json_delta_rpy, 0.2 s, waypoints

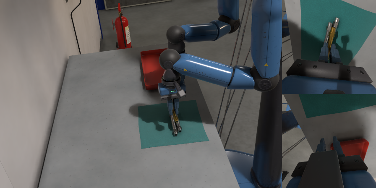R 303 -67 56, 0 0 -100, 100 0 0, 27. L 353 138 60, 0 0 -100, 100 8 0, 12. Base. Camera 452 1141 847, 1 -82 -57, -99 6 -11

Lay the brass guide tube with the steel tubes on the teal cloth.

{"left": {"position": {"x": -2.5, "y": -5.8, "z": -0.3}, "rotation": {"roll": -0.5, "pitch": -0.1, "yaw": -4.0}, "grip": 0.00}, "base": {"forward": -0.1, "left": 0.0, "turn_left": 0.0}}
